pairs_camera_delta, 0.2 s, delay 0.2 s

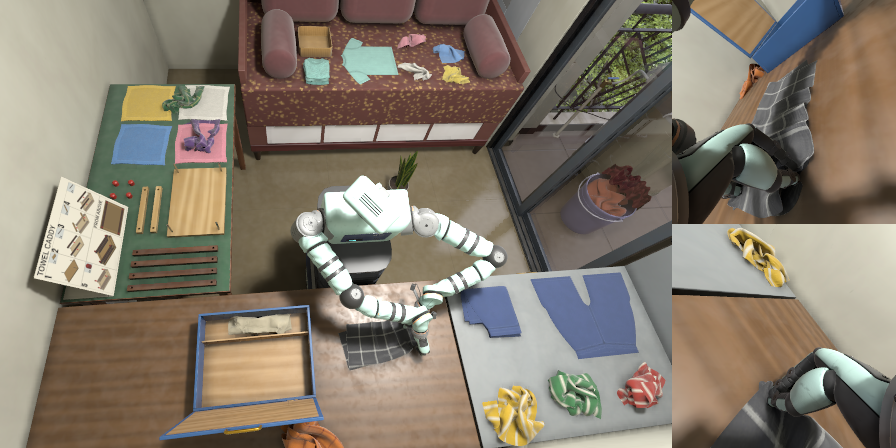R 345 517 1538, -10 45 89, 28 87 -41, 0, tips 14 32 105, 18 38 104, 6 39 106. L 293 417 1584, -10 46 88, 63 -66 41, 0, tips 12 -32 105, 18 -43 105, 3 -43 105. Base. Camera 1580, 9 -45 -89

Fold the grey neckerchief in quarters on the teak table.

R: position x=+0 y=+0 z=+0 thumb thumb_x=+0 thumb_y=+19 thumb_z=-7 index index_x=-2 index_y=-10 index_z=-5 middle middle_x=-2 middle_y=-7 middle_z=-4 | L: position x=+0 y=+1 z=-1 rotation rx=+0.1 ry=-0.1 rz=+0.0 thumb thumb_x=+3 thumb_y=-21 thumb_z=-8 index index_x=-1 index_y=+11 index_z=-4 middle middle_x=+1 middle_y=+5 middle_z=-3 | base forward=+0 left=+0 turn_left=+0.0
